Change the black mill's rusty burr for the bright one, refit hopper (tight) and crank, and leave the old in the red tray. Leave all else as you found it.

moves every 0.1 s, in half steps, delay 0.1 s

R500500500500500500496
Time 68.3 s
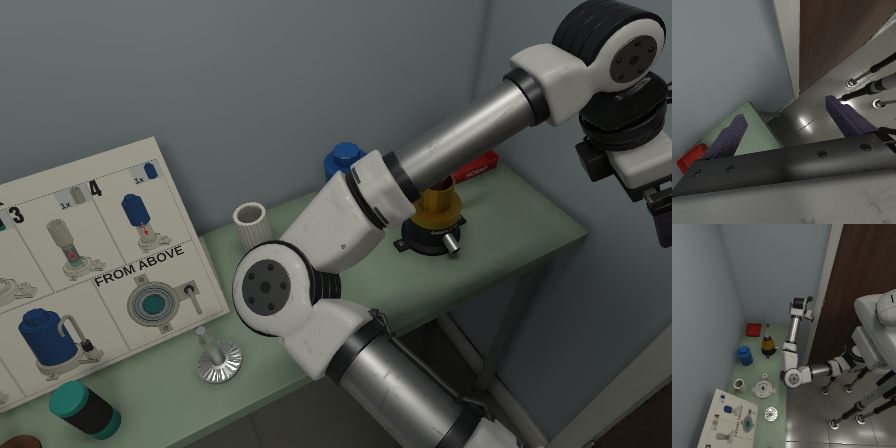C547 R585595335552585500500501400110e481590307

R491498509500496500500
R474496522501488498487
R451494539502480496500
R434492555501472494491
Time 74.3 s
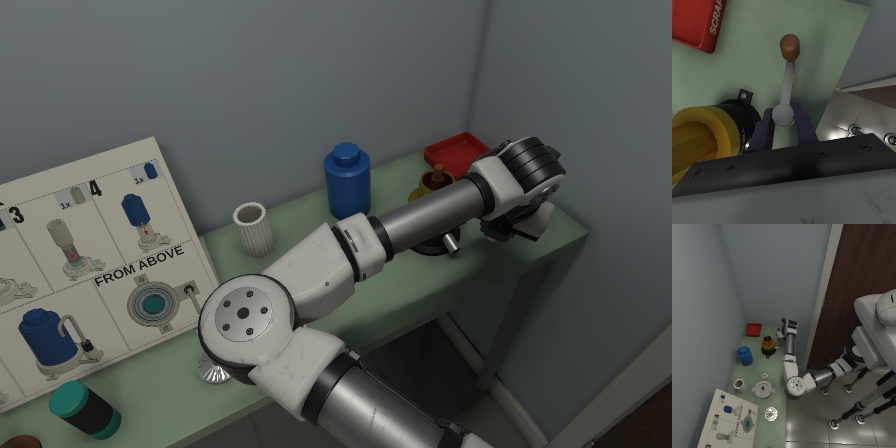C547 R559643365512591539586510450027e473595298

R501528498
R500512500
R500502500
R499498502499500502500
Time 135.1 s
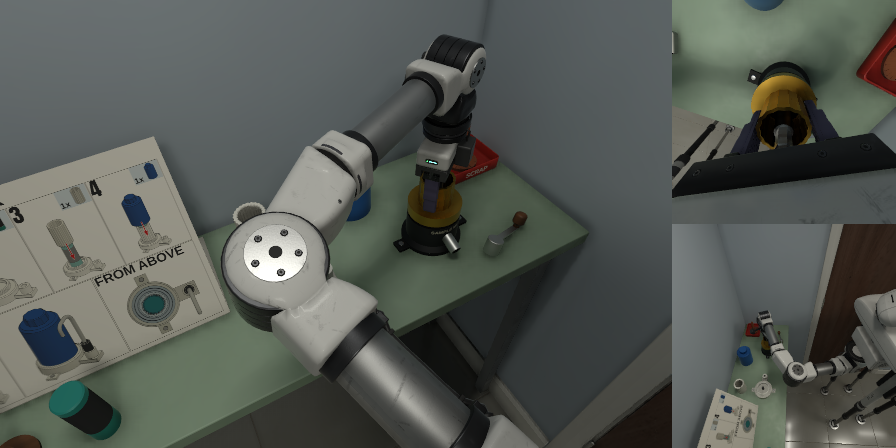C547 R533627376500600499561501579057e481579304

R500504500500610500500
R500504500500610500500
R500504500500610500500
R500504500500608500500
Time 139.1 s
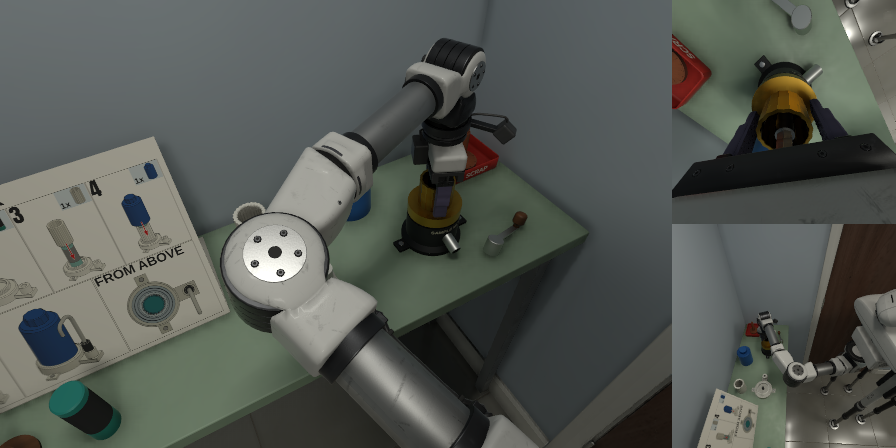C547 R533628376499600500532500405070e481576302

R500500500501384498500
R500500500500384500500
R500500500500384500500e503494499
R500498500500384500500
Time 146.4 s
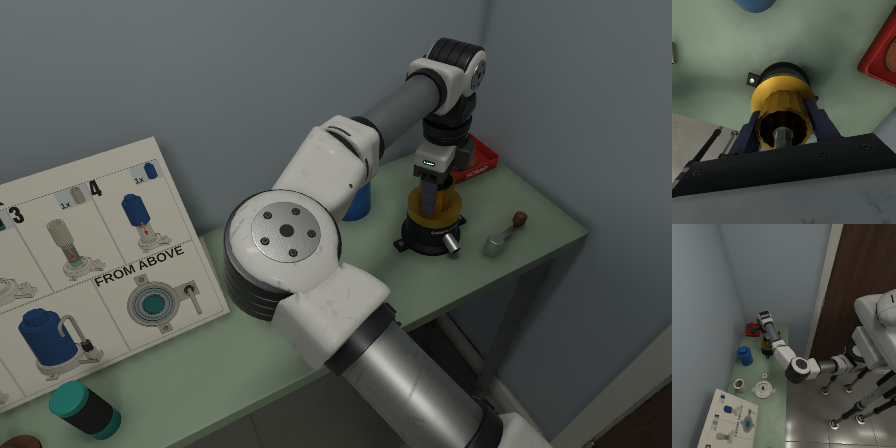C547 R533628376499600499550501586057e483569301

R500500500500500500490
R499500502500500500490
R499500502500500500490
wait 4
R499502502500546500500
R499502502500592500500e490532506
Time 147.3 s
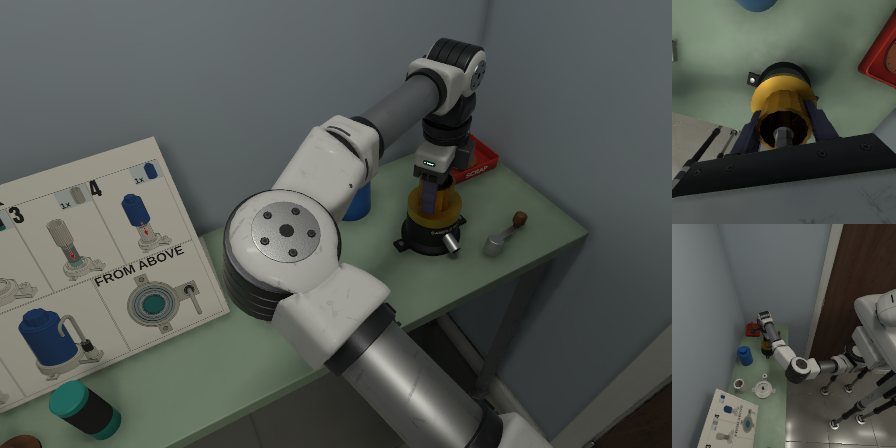C547 R533628376499600499559501581057e483569301

R499502502500616500500
R499502502500618500500
R499502502500618500500
R499502502500618500500
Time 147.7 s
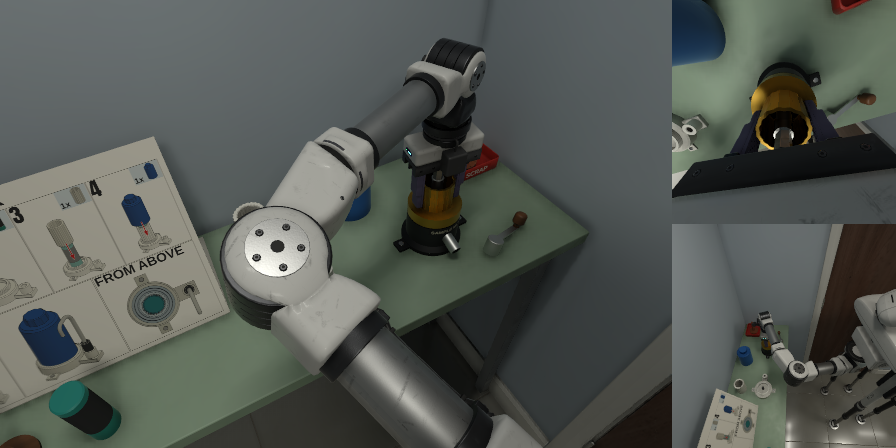C547 R533628375500600500599500512057e481576302

R499502502500618500500
R499502502500618500500
R499502502502618501500
R501502503502618501500
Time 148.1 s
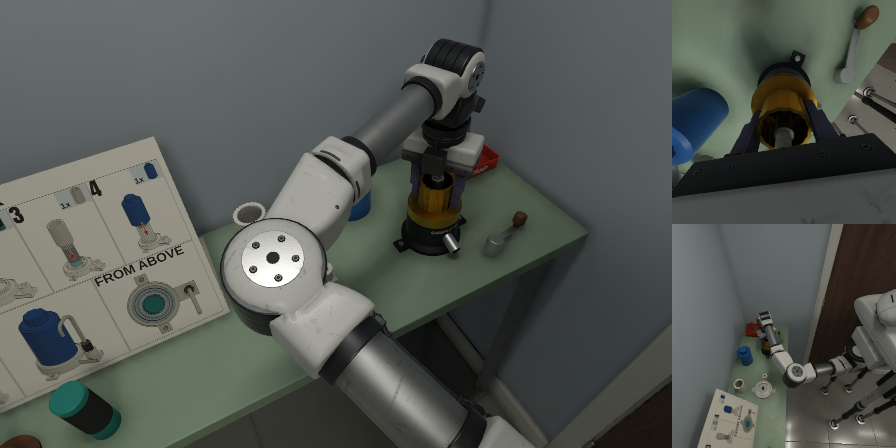C547 R533628376500600500576500435057e480580303

R501502503502618501500
R501502503502618501500
R501502503502618501500
R501502503502618501500
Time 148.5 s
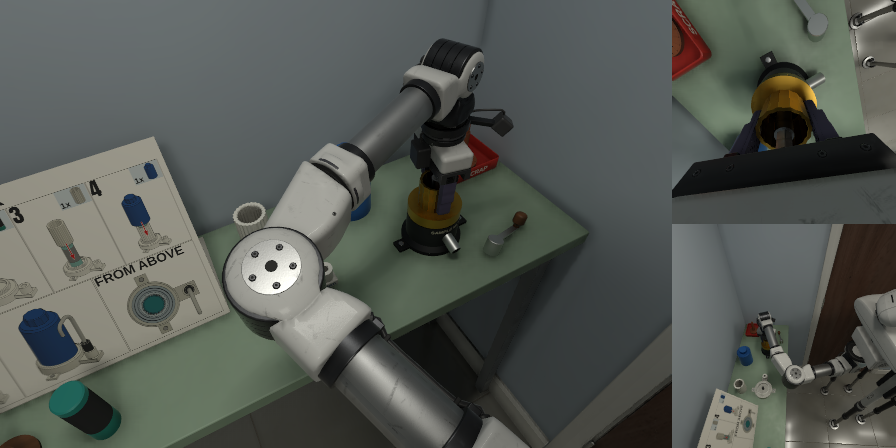C547 R533628376500600500503500400057e480584304

R501502503502618501500
R502502501502618501500e498504499
R502500501502618501500e499492497
R502500501503618499500
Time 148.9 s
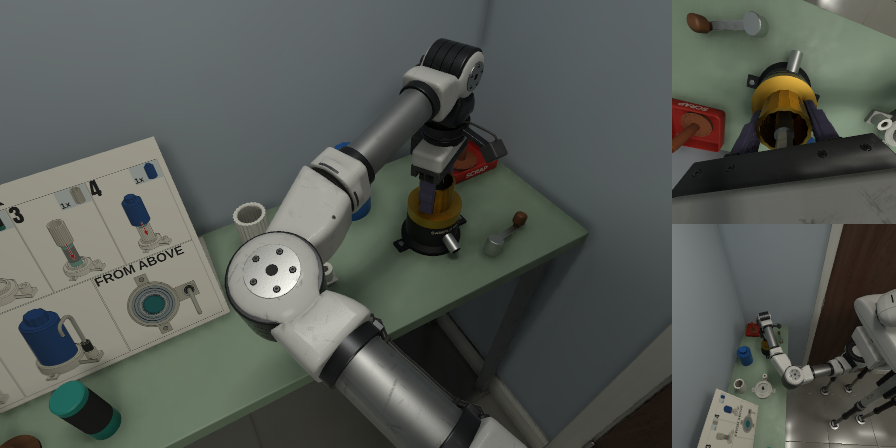C547 R533628376500600499428500431057e480585305

R502500501503616499500
R502500501503616499500
R502500501503616499500
R503500499501610498513
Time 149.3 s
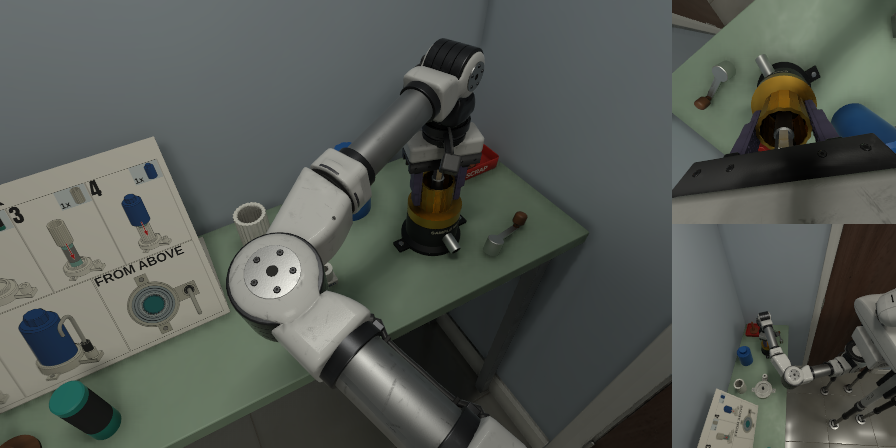C547 R533629376500600499400500506057e480587305

R503500499501570498500
R501500498501528498500
hold
hold
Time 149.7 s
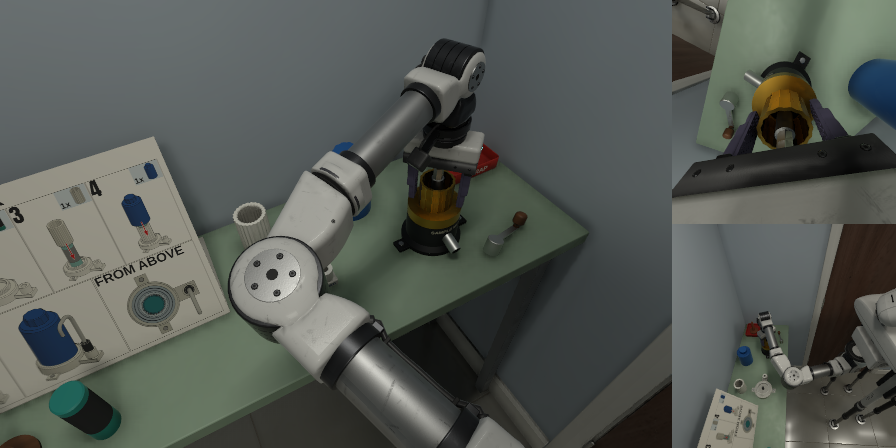C547 R534628376500600500407500537070e480588305

hold
hold
hold
R499500502500456500500
R499500502500412500500
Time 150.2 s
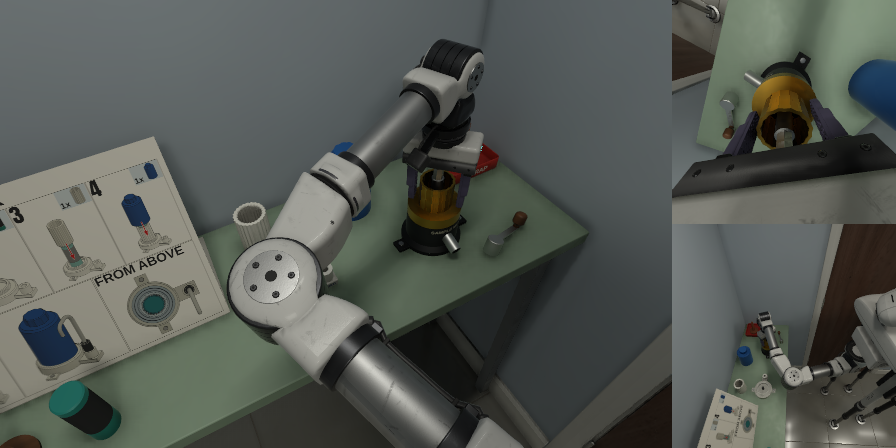C547 R534629376501600500402501518070e480588305

R500500500500388500500
R500500500500388500500
R500500500500388500500
R500500500498388499500
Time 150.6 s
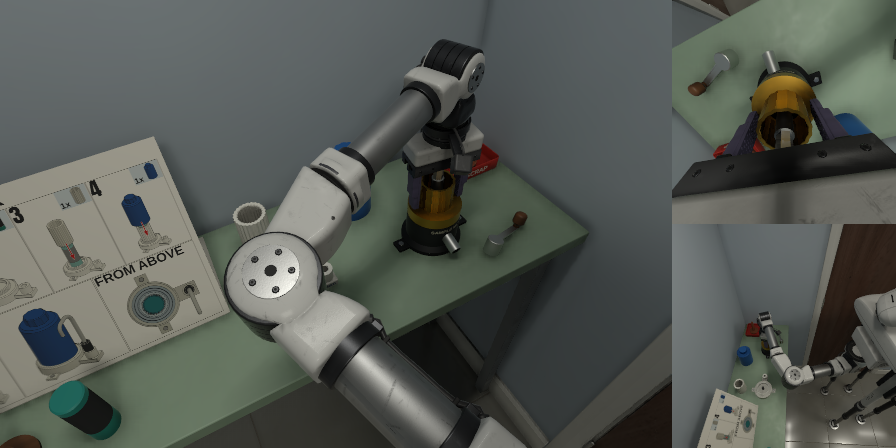C547 R534629376500600500413500450070e480585304

R500500500500386500500
R500500500501386498500
R500500500501388498500
R500500500500388500500
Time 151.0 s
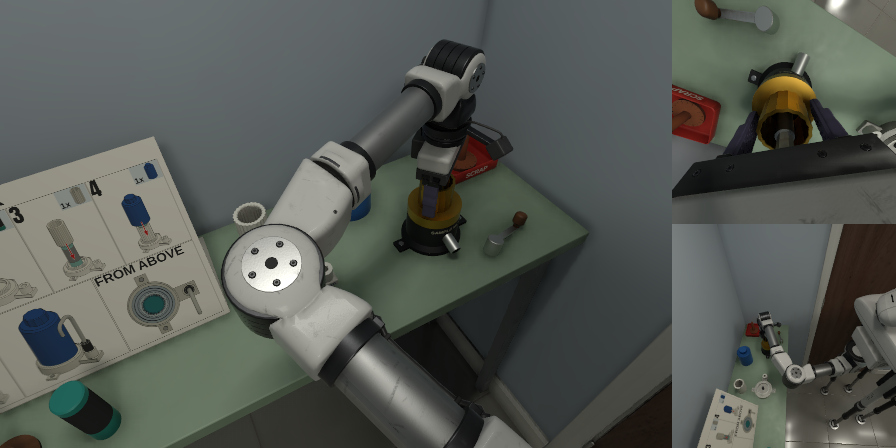C547 R533629376500600501476501403070e480581303

R500500500500388500500
R500500500500388500500
R500500500501388498500
R500500500501388498500
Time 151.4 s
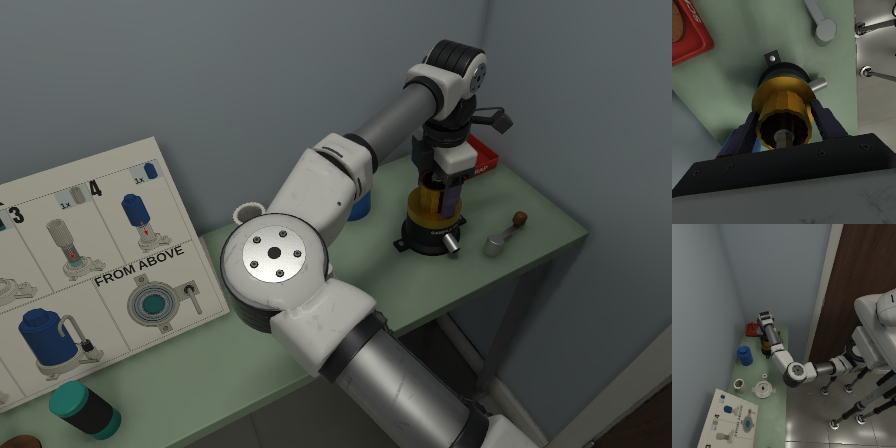C547 R534629376500600501561501420070e481576303

R500500500499388497500
R500498500498388499500
R500500500500386500500
R500500500500386500500e503494499
